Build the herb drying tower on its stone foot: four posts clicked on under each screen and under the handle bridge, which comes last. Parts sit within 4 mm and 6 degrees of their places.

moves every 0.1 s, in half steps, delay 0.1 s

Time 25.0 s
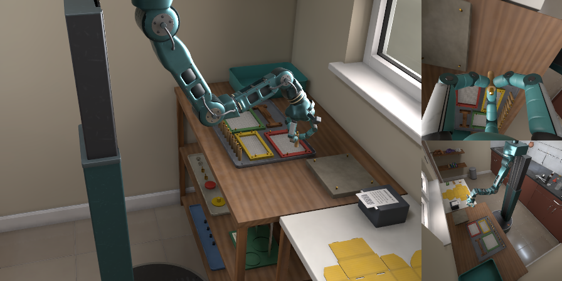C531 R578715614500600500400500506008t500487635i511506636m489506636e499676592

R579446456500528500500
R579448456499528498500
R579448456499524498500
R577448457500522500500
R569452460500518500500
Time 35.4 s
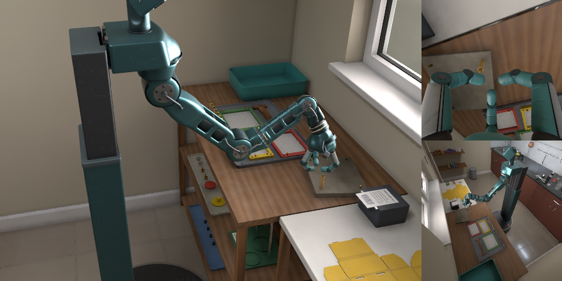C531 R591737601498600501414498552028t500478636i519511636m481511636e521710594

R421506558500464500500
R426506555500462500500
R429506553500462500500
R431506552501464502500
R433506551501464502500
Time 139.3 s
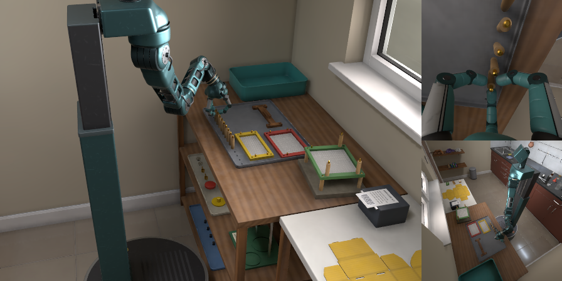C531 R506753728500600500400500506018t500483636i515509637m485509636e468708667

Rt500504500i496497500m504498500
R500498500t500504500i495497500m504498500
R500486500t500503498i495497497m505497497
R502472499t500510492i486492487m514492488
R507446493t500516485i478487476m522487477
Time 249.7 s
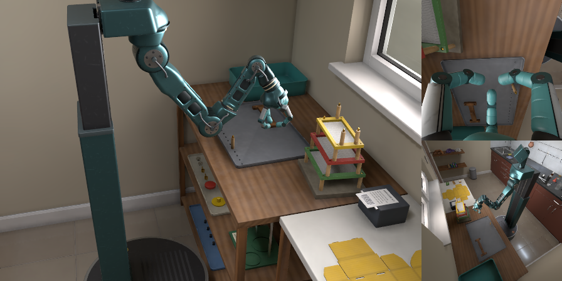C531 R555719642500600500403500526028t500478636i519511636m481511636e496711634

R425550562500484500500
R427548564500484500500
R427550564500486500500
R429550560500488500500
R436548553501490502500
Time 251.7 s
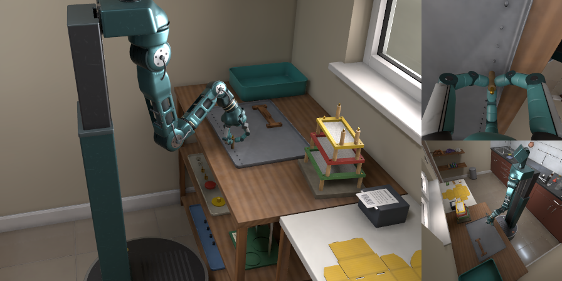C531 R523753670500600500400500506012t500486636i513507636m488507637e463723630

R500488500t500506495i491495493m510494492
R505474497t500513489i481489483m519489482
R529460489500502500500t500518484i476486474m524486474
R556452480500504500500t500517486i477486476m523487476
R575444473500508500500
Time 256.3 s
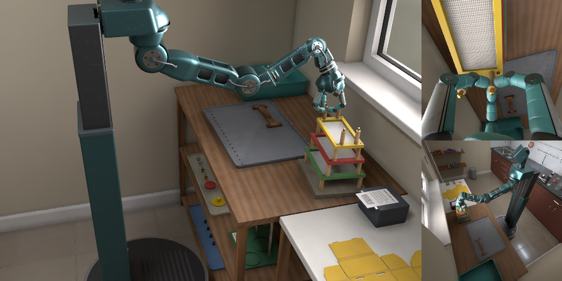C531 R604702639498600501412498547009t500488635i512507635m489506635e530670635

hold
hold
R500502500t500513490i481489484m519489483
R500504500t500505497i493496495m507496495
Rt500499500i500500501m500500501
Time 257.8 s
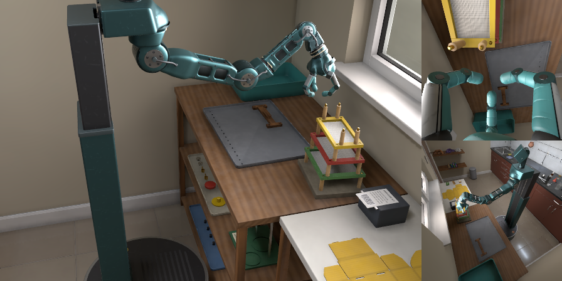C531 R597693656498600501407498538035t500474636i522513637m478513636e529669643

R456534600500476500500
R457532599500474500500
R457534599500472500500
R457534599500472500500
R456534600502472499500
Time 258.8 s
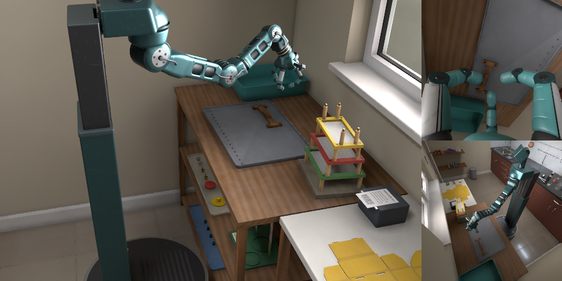C531 R575711709499600499400499490036t500474636i522513637m478513636e511678668

R456534597502478499500
R461528590502482499500
R467524576502486499500
R474520561502490499500
R479516543
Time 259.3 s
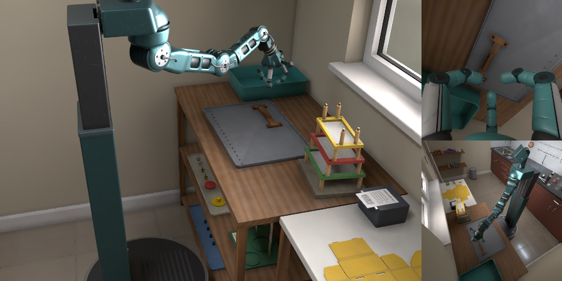C531 R565719733500600499404499474036t500474636i522513637m478513636e505671678

R489508523502498499500
R498500508
hold
R502500499
hold
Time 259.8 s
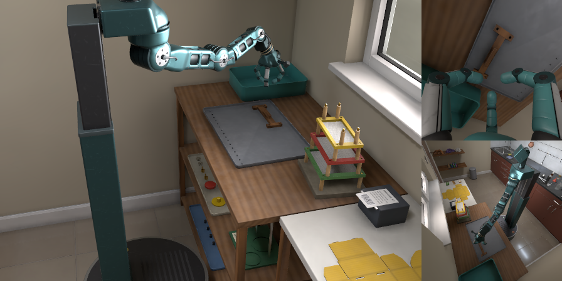C531 R563720737500600500404500472036t500474636i522513637m478513636e504667682

hold
R500508500
R500520500e500516500
R499536498e500532500
R500546500e500538500
R501542502e501536502
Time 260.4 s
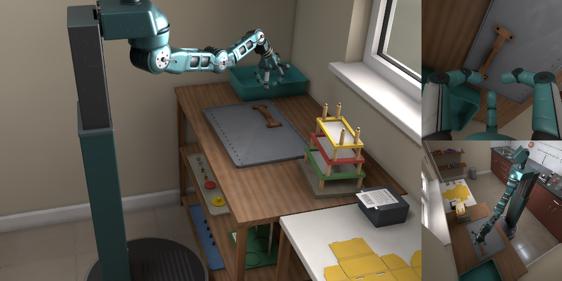C531 R563724737500600500404500472036t500474636i522513637m478513636e504671681

R500538500e501538502
R500538500e500538500
R499536498e500538500
R500534500e500536500
R500536500e501536502
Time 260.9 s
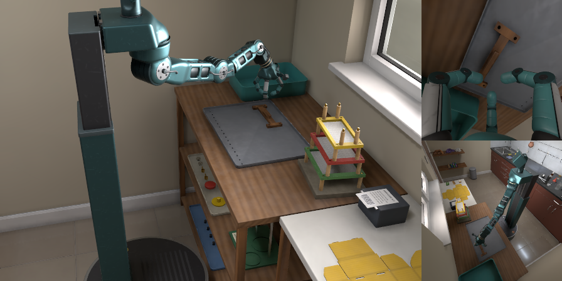C531 R563735737500600500404500472036t500474636i522513637m478513636e504681681

R500538500e501536502
R500536500e500536500
R500534500e500536500
R500532500e501536502
R500532500e501536502
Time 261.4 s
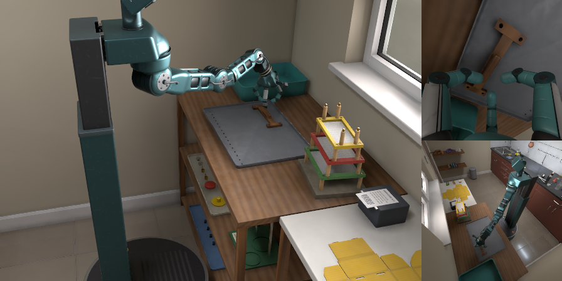C531 R563745737500600500404500472036t500474636i522513637m478513636e504690681

R500526500e501536502
Re501524502
hold
hold
hold
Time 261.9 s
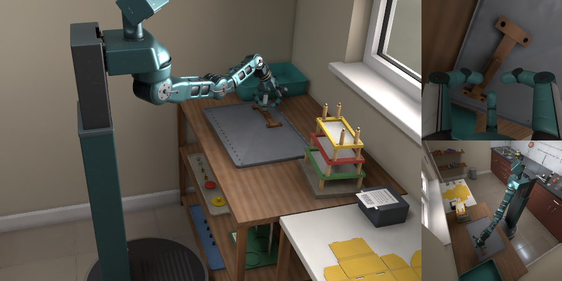C531 R563750737500600500404500472036t500474636i522513637m478513636e504697682

hold
R501518497
R501530497
R499536498498500501500
R500530500
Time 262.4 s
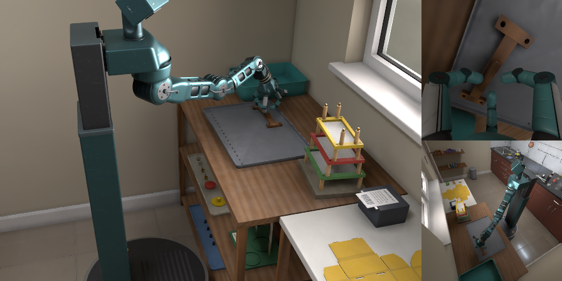C531 R563753737500600500404500472036t500474636i522513637m478513636e504698681

R498518501
R500508500
hold
hold
R500502500t500504500i497498500m502499501
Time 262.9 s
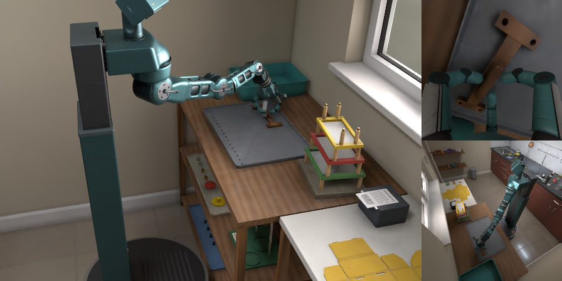C531 R563757737500600499404499472036t500474636i522513637m478513636e504697682

R500504500t500506500i495497500m504498501
Rm504498500
Rt500504500i495497500m505497500
Rt500503500i495497500m505497500
Rt500503500i495497500
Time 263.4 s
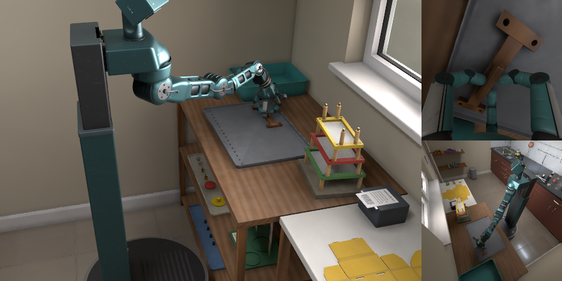C531 R563758737500600499404500472024t500480637i517510637m482510637e504697682

Rt500498500i495497500m505497500
Ri495497499m500500499
Rt500502498i497498497m503498498
Rt500509495i493496494m508496494
Rt500513492i489493490m513492490
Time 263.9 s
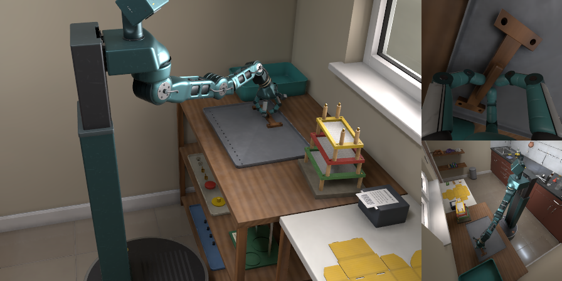C531 R563758737500600499404500472017t500479636i512507636m486508636e504697682

Rt500513493i487492490m513492490
Ri488493491
R500500500i490493491m510494492
Rt500513492i490493492m509494493
Ri491493492m509494493
Ri491493492m508494493
Rt500514491i491493492m508493492
R500494500i491493492m508493492
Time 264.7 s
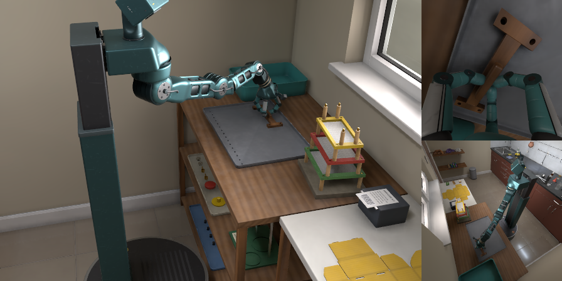C531 R563758737500600499404499472013t500479637i510506635m490506634e504697682

R500488500i492493492m508493492
R500478500i492492492m508493492
R500468500i492492492m508493492
R500460500i492492492m507492493
R500458500i492492493m507492493
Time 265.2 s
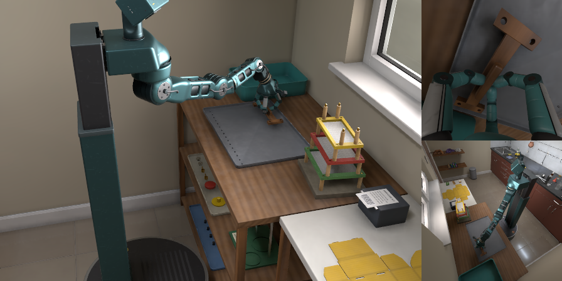C531 R563753737500600499404500472013t500479637i510506635m490506634e504697682

R500472500i493491493m507492493
R500488500i493491493m507492493
Ri493491492m507491492
Rt500514490i493491492m507491492
R501496497i493491492m507491492
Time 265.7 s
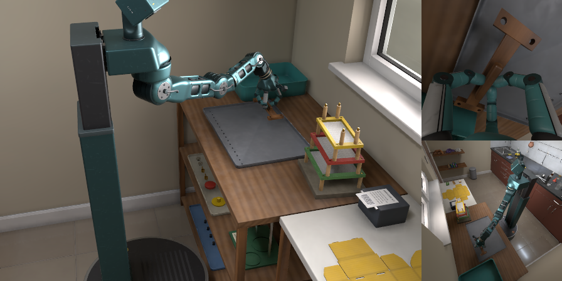C531 R563748737500600499404499472013t500479637i510506635m490506634e504696682

R500480493i494491493m506491493
R503462486500502500500i494491493m506491493
R505440478500504500500i494491493m506491493
R505424474500506500500i494491493m506491493
R506414471500508500500i494491493m506491493
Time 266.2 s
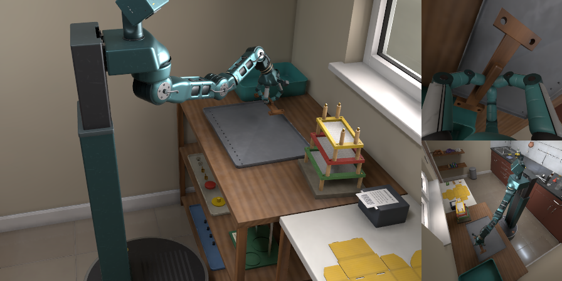C531 R564738734500600500403500474013t500479637i510506635m490506634e505697681

R506408468500510500500i495491493m506491493
R508406467500512500500i495491494m506491493
R508406467498512501500i495491494m505491493
R508404467498512501500i495491494m505490493
R508404467498512501500t500515490i495491494m505490493
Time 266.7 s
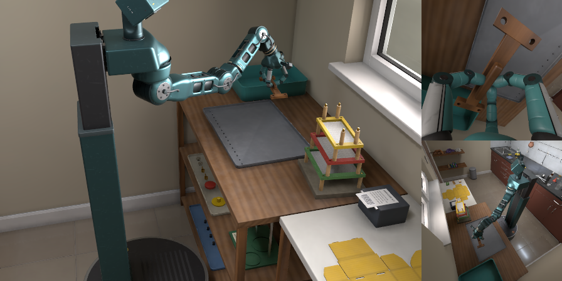C531 R565714725500600500401500484013t500479637i510506635m490506634e508690680

R506406468500512500500i496490494m505490493
R505406466500512500500i496490494m505490493
R505406466500510500500i496490495m505490494
R506406468498510501500i496490495m504490494
R507416470498510501500i496490495m504490494
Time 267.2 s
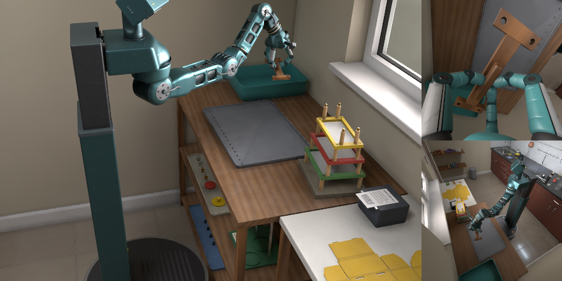C531 R567689717500600500400500494013t500479637i510506635m490506634e513675680

R507428472500508500500t500515489i497490494m504490493
R505450481i497490495m504490494
R502468487500502500500i497490495m504490494
R502484492i497490495m504490494
R501490494i497490495m504490494
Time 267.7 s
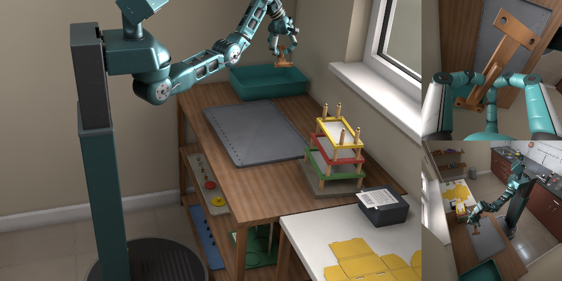C531 R568675711500600500400500499013t500479637i510506635m490506634e514662678

R501500497i497490495m504490494
R501506497i497490495m504490494
Ri497490495m504490494
R500502500i497490495m504490494
Ri497490495m504490494
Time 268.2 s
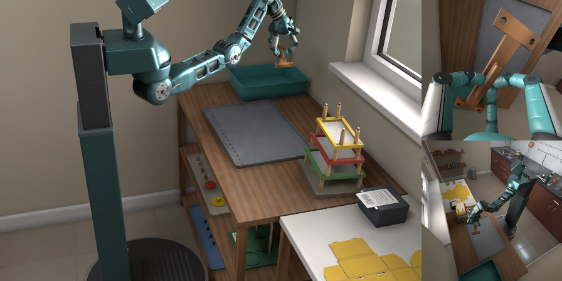C531 R568675710500600500400500499013t500479637i510506635m490506634e515662677

Ri497490495m504490494
Ri497490495m504490494
Ri497490495m504490494
Ri497490495m504490494
R498500501i497490495m504490494
Ri497490495m504490494
Ri497490495m504490494
Ri497490495m504490494
Ri497490495m504490494
Ri497490495m504490494 B499500497
Rt500515488i497490495m504490494 B495500490
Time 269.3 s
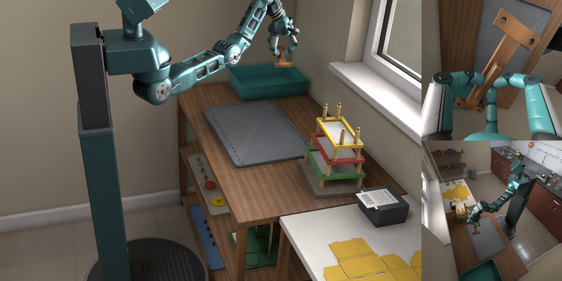C531 R568675711500600500400500499013t500479637i510506635m490506634e515662677

Ri497490495m504490494 B490500478
R498496497i497490495m504490494 B485500465
R499496494500502500500t500513492i489493489m510494491 B480501454
B476501444
B472502436
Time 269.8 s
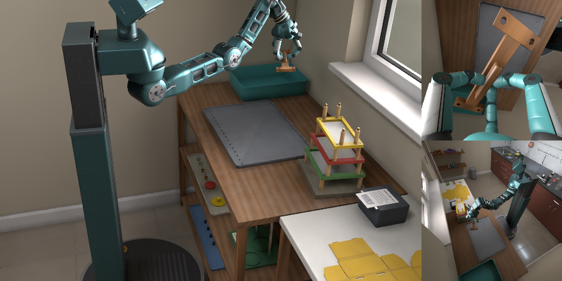C531 R571675696499600499400499509013t500479636i510506635m490506634e514662668

R499498498 B469502430
B466502425
B465502423
B464503420
B464503419
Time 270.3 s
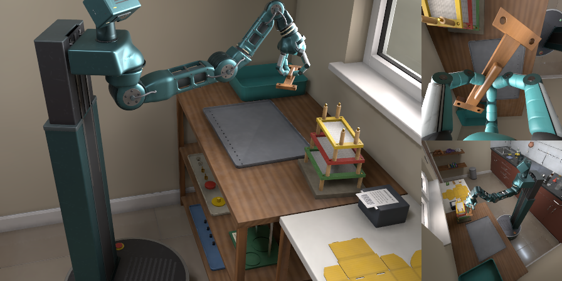C531 R571675656499600500406499534012t500479636i509505634m491505634e509662643

B465503422
B467503427
B470502432
B473502440
R501500502 B476502448
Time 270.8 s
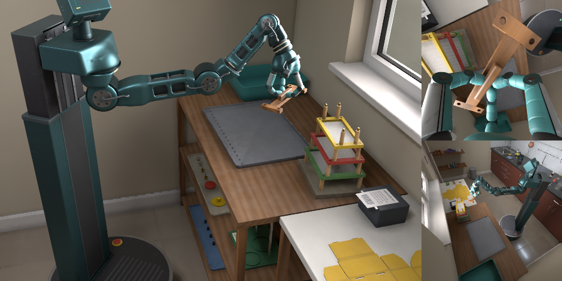C531 R559675613499600500419499559012t500479636i509505634m491505634e496662619

R501500502t500514492i490494491 B480501457
B486501469
R502500503 B491501480
B496501490
R504502502 B501501493
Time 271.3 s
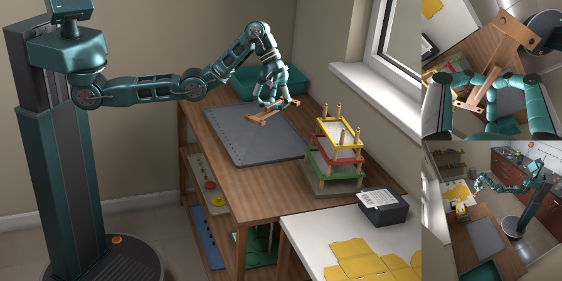C531 R548675594499600500429499570012t500479637i509505634m491505634e487662608

B505501488
B508501477
R500500496 B511500467
B515500458
R500500496 B518500449
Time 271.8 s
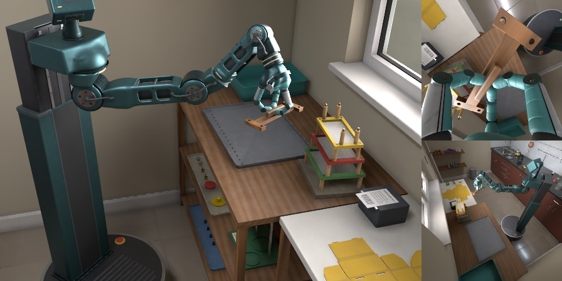C531 R549675584499600500433500574012t500479637i509505634m491505634e489662601

B520500442
R501500497 B522499434
R498498497 B525499427
B527498422
B529498417
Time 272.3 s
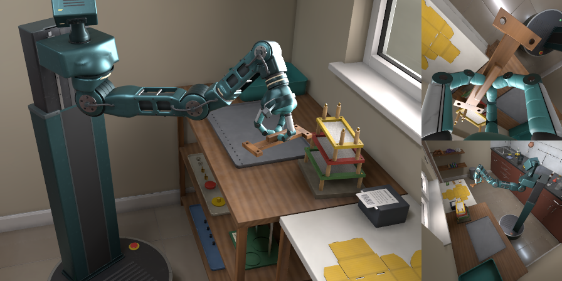C531 R546675545499600500449500586012t500479637i509505634m491505634e491662574

B530498413
R499500498 B531497412
B531497409
B531497411
B531497413
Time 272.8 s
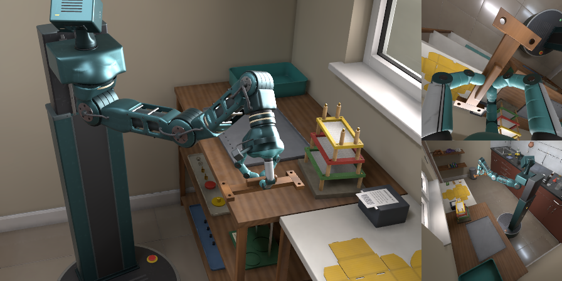C531 R529675490499600500477499597012t500479637i509505634m491505634e484662534

B530497416
Ri491494492m509494492 B529497420
B527497425
B525498431
B523498439
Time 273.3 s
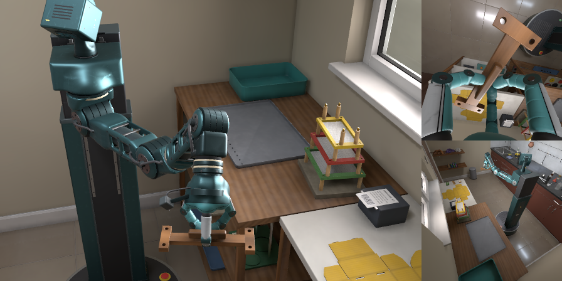C531 R495675443499600501507499600012t500479637i509505634m491505634e466662499

R502498503 B520498446
B517498453
B514498462
B512499471
R502498503 B508499480
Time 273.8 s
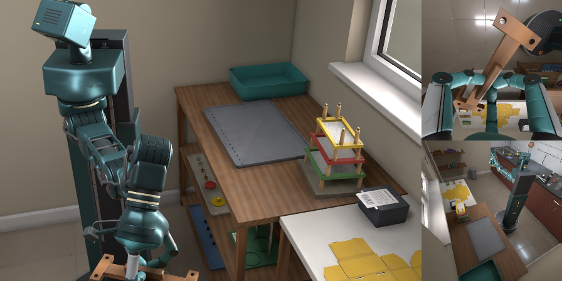C531 R467676419500600501526499597012t500479637i509505634m491505634e449662480

B504499489
R505498504
hold
R501498502
hold
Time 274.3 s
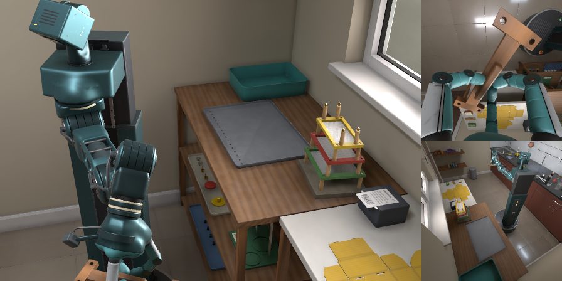C531 R462675416500600501530499595012t500479637i509505634m491505634e446662476

hold
B500500501
B501500505
B503500511
B504500518
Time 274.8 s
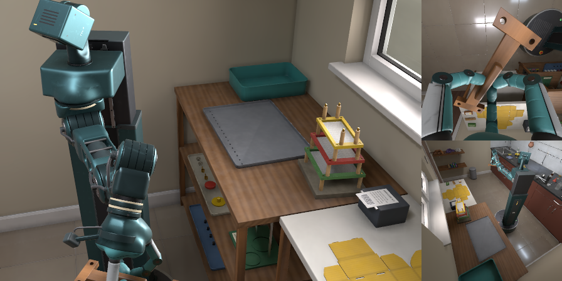C531 R462675416500600501529499596012t500479637i509505634m491505634e446662476

B505500524
R503500501 B507500530
B509500535
B510500541
R502500499 B511500547
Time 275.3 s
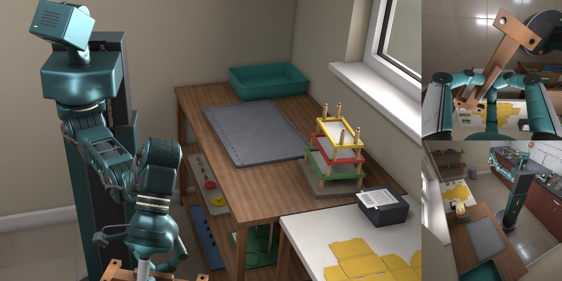C531 R476675418500600501521499598012t500479637i509505634m491505634e455662477

B512501552
B513501557
B514501562
R501500502t500515491i491494493m509494492 B515501566
B517501570
